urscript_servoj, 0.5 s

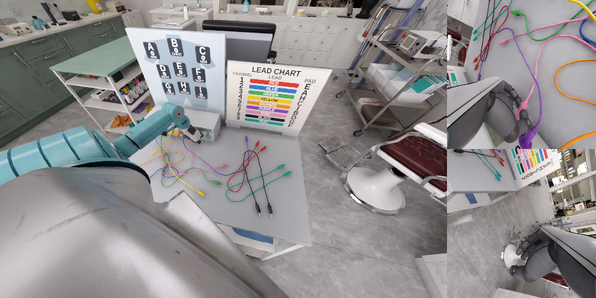R joints 99 83 -114 133 35 -50 29, 429 -339 178, 24 -34 -91, 82 57 0, 24, tips 15 27 124, 21 66 125, 4 66 125. L joints -1 48 13 90 55 -72 -81, 390 548 33, 13 52 -84, -45 79 42, 2, tips 19 -34 106, 19 -58 107, 7 -45 62. Torso joints 350. Base. Head 43 50. Camera 110 53 601, 47 44 -76, 68 -73 0
servoj([1.7318, 1.4431, -1.9961, 2.3234, 0.6075, -0.8655, 0.5119]) # right
rq_move(191) # right
set_thumb([0.015, 0.027, 0.124]) # right
set_index([0.021, 0.066, 0.125]) # right
set_middle([0.004, 0.066, 0.125]) # right
servoj([-0.0193, 0.8430, 0.2238, 1.5672, 0.9640, -1.2587, -1.4194]) # left
rq_move(250) # left
set_thumb([0.019, -0.034, 0.106]) # left
set_index([0.019, -0.058, 0.107]) # left
set_middle([0.007, -0.045, 0.062]) # left
set_torso([0.350])
set_base([0.000, 0.000, 0.0000])
set_head([0.7524, 0.8709])

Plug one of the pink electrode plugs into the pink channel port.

set_middle([0.004, 0.067, 0.125]) # right
servoj([0.0295, 0.8476, 0.1957, 1.5286, 0.9650, -1.2619, -1.4298]) # left
rq_move(255) # left
set_thumb([0.019, -0.042, 0.103]) # left
set_index([0.020, -0.050, 0.102]) # left
set_middle([0.007, -0.045, 0.063]) # left
